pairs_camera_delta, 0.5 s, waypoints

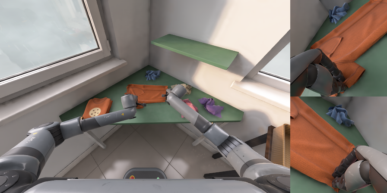R 184 21 795, -1 66 75, 0 -75 66, 0, tips 16 38 125, 24 53 126, 6 53 125, -13 47 121. L -75 73 747, 0 66 75, 0 75 -66, 0, tips 16 -37 125, 24 -52 125, 6 -51 125, -13 -50 121. Base. Head 0 49. Camera 1407, 0 -66 -75

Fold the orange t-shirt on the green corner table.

R: position x=+1 y=+2 z=+2 rotation rx=-0.4 ry=+0.0 rz=+0.1 thumb thumb_x=+5 thumb_y=+32 thumb_z=-15 index index_x=-2 index_y=-20 index_z=-9 middle middle_x=+0 middle_y=-8 middle_z=-4 ring ring_x=-1 ring_y=+1 ring_z=+0 | L: position x=+0 y=-3 z=+0 rotation rx=-0.1 ry=-0.1 rz=+0.0 thumb thumb_x=+5 thumb_y=-33 thumb_z=-15 index index_x=-1 index_y=+17 index_z=-8 middle middle_x=+0 middle_y=+11 middle_z=-6 ring ring_x=+1 ring_y=+3 ring_z=+0 | base forward=+0 left=+0 turn_left=+0.0
